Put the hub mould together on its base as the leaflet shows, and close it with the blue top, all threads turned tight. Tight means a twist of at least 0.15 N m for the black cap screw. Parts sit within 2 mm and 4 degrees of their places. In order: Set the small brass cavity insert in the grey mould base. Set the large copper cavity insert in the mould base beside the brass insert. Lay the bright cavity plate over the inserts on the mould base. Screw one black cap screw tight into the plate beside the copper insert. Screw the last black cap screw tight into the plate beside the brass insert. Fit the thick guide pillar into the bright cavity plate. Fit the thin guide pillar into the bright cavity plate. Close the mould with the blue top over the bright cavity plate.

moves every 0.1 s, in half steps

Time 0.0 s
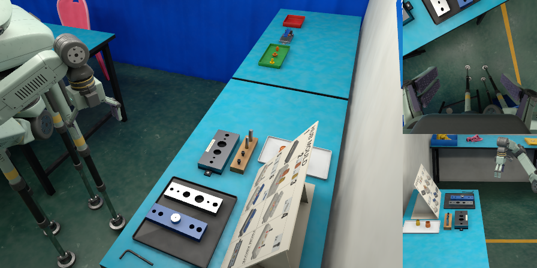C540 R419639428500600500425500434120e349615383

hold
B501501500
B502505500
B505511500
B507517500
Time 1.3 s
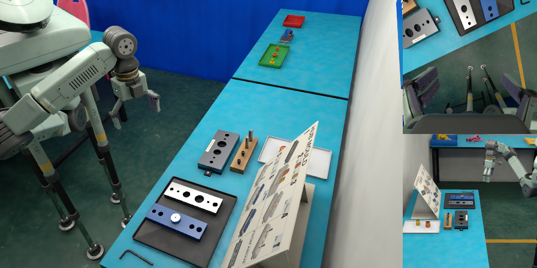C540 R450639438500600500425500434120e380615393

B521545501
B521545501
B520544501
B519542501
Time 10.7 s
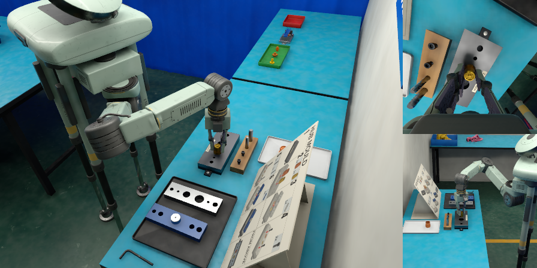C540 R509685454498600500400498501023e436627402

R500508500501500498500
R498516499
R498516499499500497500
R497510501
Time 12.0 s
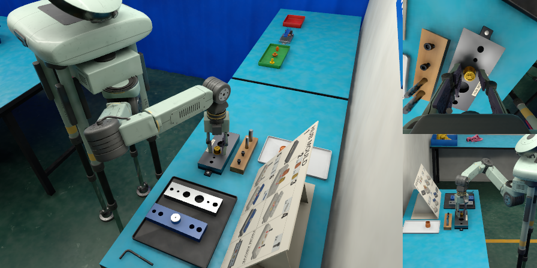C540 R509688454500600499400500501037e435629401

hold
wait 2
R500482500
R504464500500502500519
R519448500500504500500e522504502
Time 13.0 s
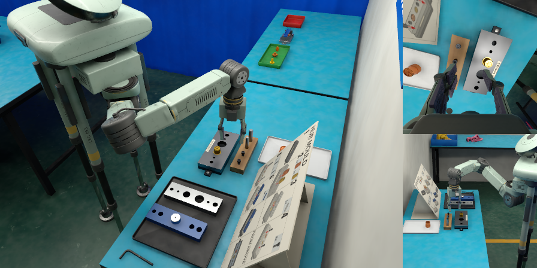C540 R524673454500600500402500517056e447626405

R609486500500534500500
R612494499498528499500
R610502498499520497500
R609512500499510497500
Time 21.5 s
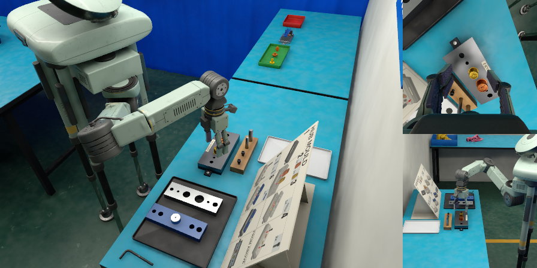C540 R506681447500600500452500588077e431629401

R457498400500572500500
R458502403500572500500
R458504403499572502500
R458506403499572502500
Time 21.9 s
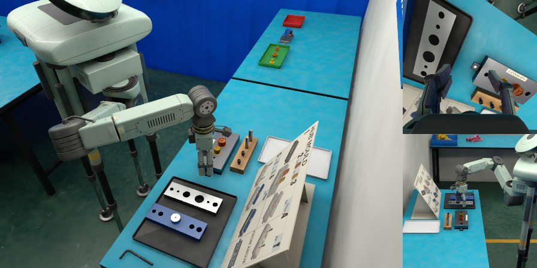C540 R497681427500600501502499600078e412628402

R457510400499570502500
R459516405498560499500
R465520418498546499500
R473524440499526502500
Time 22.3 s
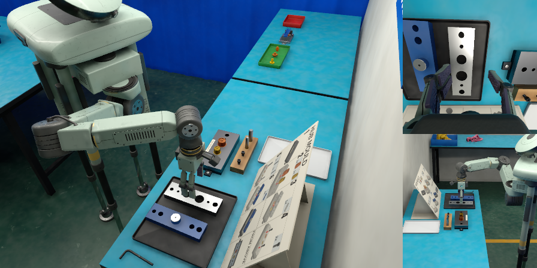C540 R489684408500600501541499591078e399628405

R485524463499508502500
R493516484
R499506495
hold
hold
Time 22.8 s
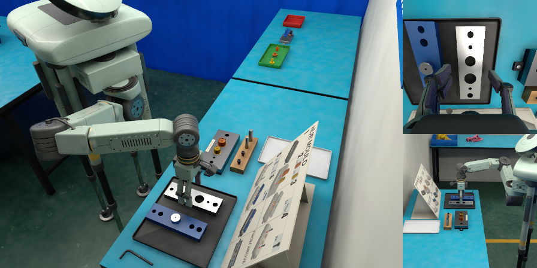C540 R487687405500600500542500591078e397630405

R502516501500500500491
R502530501
R502532501
R500522500
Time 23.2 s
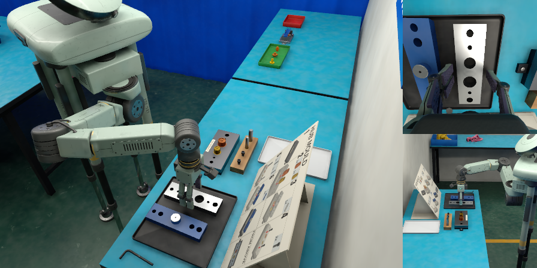C540 R488692405500600500542500591069e397632404

R499512502
hold
hold
R500500500498500499460
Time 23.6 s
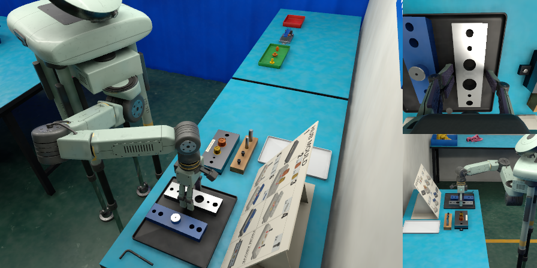C540 R487694405500600500542500591069e397632404

R500500500500500500460
R500500500500500500460
R500500500500500500460
R502500501500500500460
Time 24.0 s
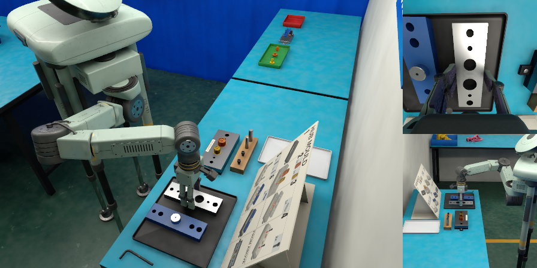C540 R487693405500600500542500591056e397632404

R502500501500500500490
R502500501500500500490
R502500501500500500490
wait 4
R502482501
R503464507500498500500
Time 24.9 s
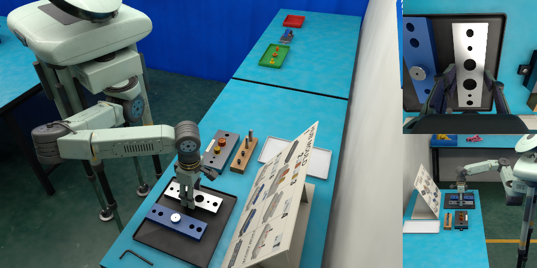C540 R487693405500600500542500591056e397632404

R512442526500484500500
R521426550500468500500
R529434569498444499500
R535452579498424499500
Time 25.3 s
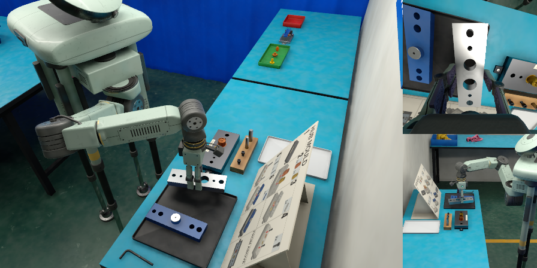C540 R492681416500600499513501599056e402628404

R538468585500416500500
R538474585502416501500
R536480584503418499500
R537484587501414498500
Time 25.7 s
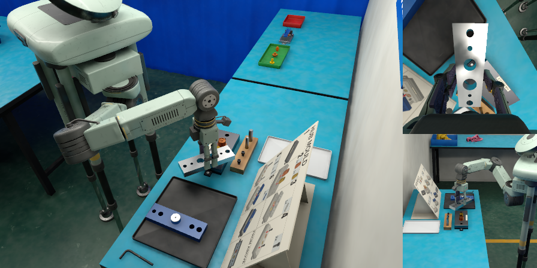C540 R500677434500600500453500588056e415630401

R536488584500416500500
R537492587500418500500
R536496584500430500500
R535500582501442498500
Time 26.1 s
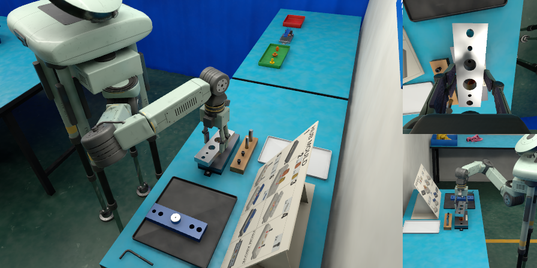C540 R508678451500600499413500549056e433632400

R526504562500468500500
R516506540500490500500
R508502518
hold
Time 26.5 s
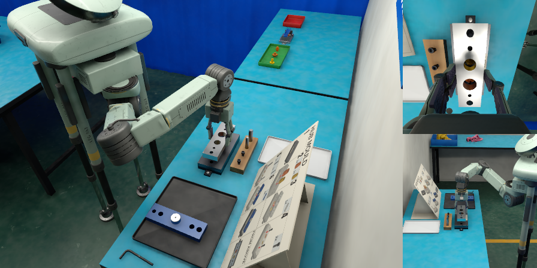C540 R511680459500600499408500540056e443632401

hold
hold
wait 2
R499496502502500504500
R499500502504500509500
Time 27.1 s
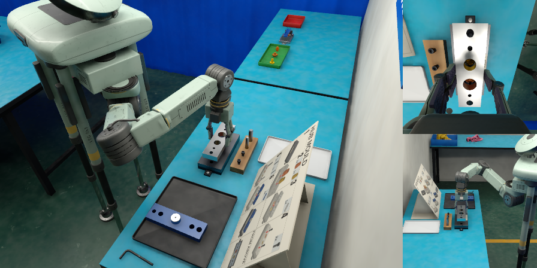C540 R511680459499600500409499541056e443633401

R499500502
R500498500501500503500
R500496500
R500496500
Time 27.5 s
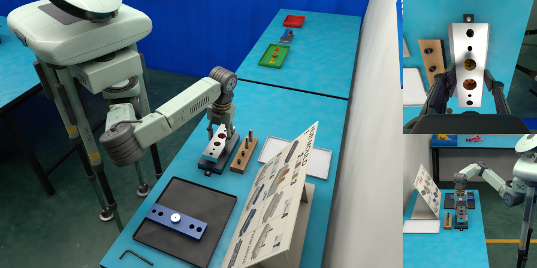C540 R511682459496600502409495541056e444633401

R500494500
R500494500
R501492498
R501494498498500499500
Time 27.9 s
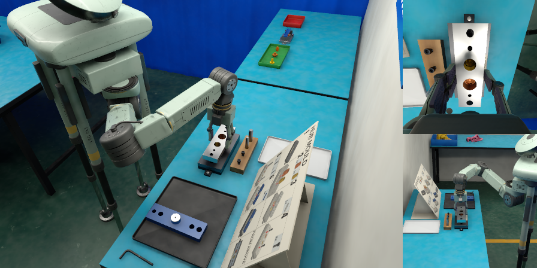C540 R511682459496600502409495541056e444634401

R500494500498500496500
R496496502499500495500
hold
R500492500498500499500
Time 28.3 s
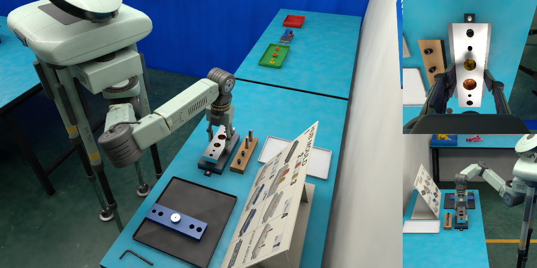C540 R511683459498600501409498541056e443634401

hold
hold
R499502502499500497500
R496512502
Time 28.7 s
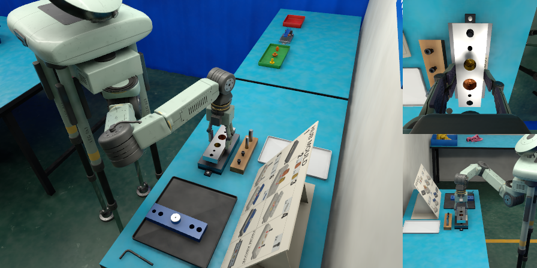C540 R511684459499600500409499541056e443634401

R497514501
R498508499
hold
hold
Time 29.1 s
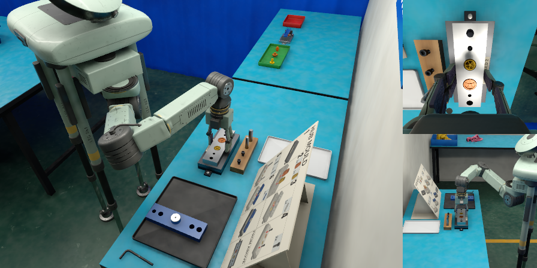C540 R511687459500600500409500541056e443635401

R499502502500500500513
hold
hold
hold
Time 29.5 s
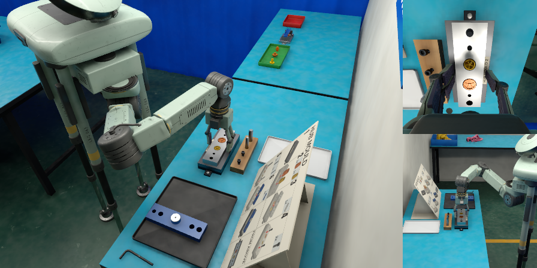C540 R511687459500600499409500541069e443635400

hold
hold
hold
R501482498501500498461
R502462497501496498500e501496503
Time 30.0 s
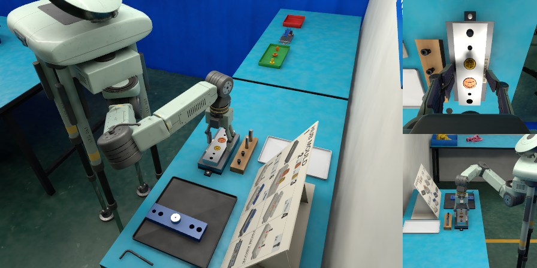C540 R511686459500600500409500541067e443635401

R509452489500474500500
R518456481499450502500
R523466474499428502500e508496502
R524478472500416500500e505494503
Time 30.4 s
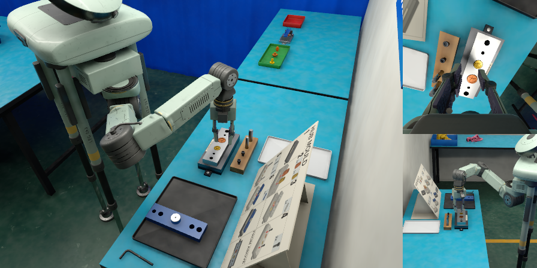C540 R515676455500600500400500502031e445635401

R525486470500412500500e500486504
R526490469500410500500e505496503
R527492467500406500500e508500502
R528494468500406500500e508498502
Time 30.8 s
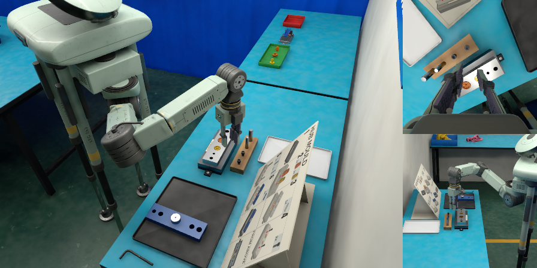C540 R520674448500600501419500441030e445634401

R529498466500408500500e507494504
R530502465498414499500e504490505
R527508467498444499500e506500501
R524512472500474500500e507506500
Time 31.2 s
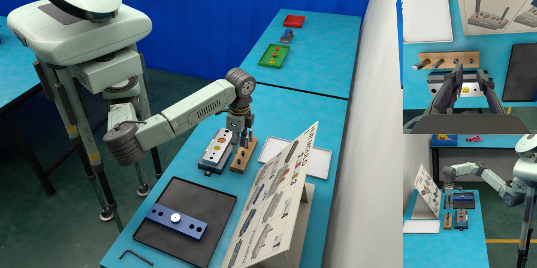C540 R526675441500600500458500409030e447633402

R515512483500492500500e505508499
hold
hold
hold
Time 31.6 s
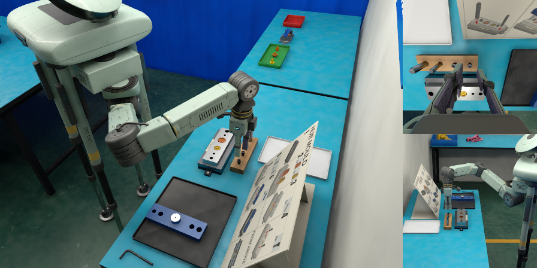C540 R527676440500600500459500409030e448634402

R500516500500500500496
R500534500
R498546499
R498546499
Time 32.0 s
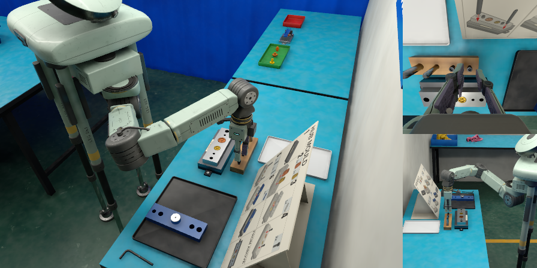C540 R527683440500600500459500409026e447637401

R498538499
R500524500
R502510501
hold
